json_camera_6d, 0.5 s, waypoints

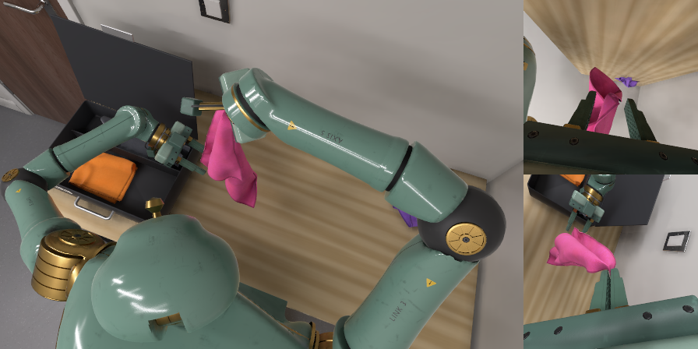R -53 -125 663, -22 -15 96, -24 -95 -21, 3. L -154 -33 953, 82 49 30, 36 -85 39, 45. Base. Camera 1838, 2 -41 -91
{"right": {"position": [-0.053, -0.125, 0.663], "rotation": [-0.944, 0.280, -0.175, -0.243, -0.948, -0.207], "gripper": 0.003}, "left": {"position": [-0.154, -0.033, 0.953], "rotation": [-0.444, 0.212, 0.871, 0.360, -0.848, 0.390], "gripper": 0.045}, "base": [0.000, 0.000, 0.000]}

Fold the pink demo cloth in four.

{"right": {"position": [-0.053, -0.125, 0.663], "rotation": [-0.944, 0.279, -0.176, -0.242, -0.948, -0.207], "gripper": 0.005}, "left": {"position": [-0.154, -0.033, 0.952], "rotation": [-0.454, 0.204, 0.867, 0.360, -0.848, 0.388], "gripper": 0.015}, "base": [0.000, -0.001, 0.000]}
